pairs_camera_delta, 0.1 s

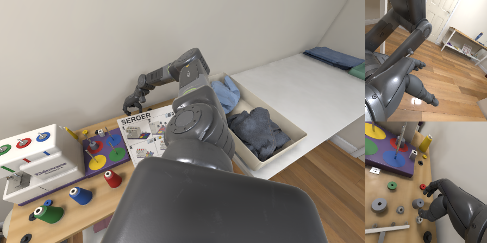R -281 -48 847, -1 66 75, -100 6 -7, 44, tips 15 17 124, 24 76 126, 6 76 125, -10 40 66, -21 39 60. L -8 896 385, 65 76 -3, -69 56 -46, 96, tips 15 12 123, 21 -106 124, 4 -106 125, -13 -107 122, -28 -104 102. Base. Head -77 49. Camera 1432, 1 -66 -75

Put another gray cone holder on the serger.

R: position x=-1 y=+7 z=+8 grip=-1 thumb thumb_x=+0 thumb_y=+0 thumb_z=+0 ring ring_x=+0 ring_y=+0 ring_z=+0 little little_x=+0 little_y=+0 little_z=+0 | L: position x=+0 y=+0 z=+0 rotation rx=+0.0 ry=+0.1 rz=-0.1 | head pan=+0.2 tilt=-0.1
